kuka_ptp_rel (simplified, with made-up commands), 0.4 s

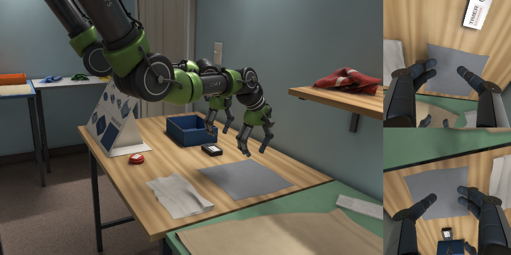R joints -14 26 63 -16 -51 -154, 673 -92 149, -1 1 -100, -99 10 1, 40, tips 0 -29 145, 12 28 147, -12 28 147. L joints -13 25 64 -14 -51 -158, 673 110 149, -1 0 -100, 100 7 -1, 39, tips 0 28 145, 12 -28 146, -12 -28 146. Torso joints 782. Base. Camera 22 -824 537, 47 82 -32, 87 -49 3

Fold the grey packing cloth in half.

R: PTP_REL {A1 0.21, A2 4.82, A3 -7.04, A4 -0.83, A5 2.29, A6 1.15}
R: GRIP(39.3)
R: SET_index({index_x 0.0, index_y 0.0, index_z -1.0})
R: SET_middle({middle_x 0.0, middle_y -0.9, middle_z -0.3})
L: PTP_REL {A1 0.13, A2 4.86, A3 -7.25, A4 -1.09, A5 2.36, A6 1.56}
L: GRIP(39.7)
L: SET_thumb({thumb_x 0.0, thumb_y 1.6, thumb_z 0.0})
